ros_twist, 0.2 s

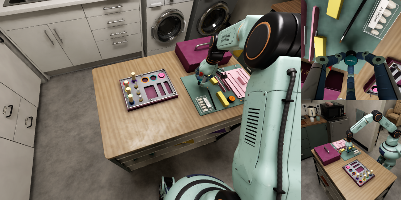R 582 -12 71, 0 -1 -100, -28 96 -1, 31, tips 0 -23 146, 20 12 146, -21 12 146. Base. Head 7 59. Camera 37 218 701, 52 6 -85, 12 -99 0

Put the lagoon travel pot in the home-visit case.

twist: {linear: {x: 0.021, y: 0.223, z: 0.016}, angular: {x: 0.03, y: 0.01, z: 0.71}}
gripper: {position: 0.016}
thumb: {thumb_x: 0.000, thumb_y: 0.000, thumb_z: 0.000}
index: {index_x: 0.000, index_y: 0.000, index_z: 0.000}
middle: {middle_x: 0.000, middle_y: 0.000, middle_z: 0.000}
cmd_vel: {linear: {x: 0.000, y: 0.000}, angular: {z: 0.00}}
head: {pan: 0.00, tilt: 0.00}
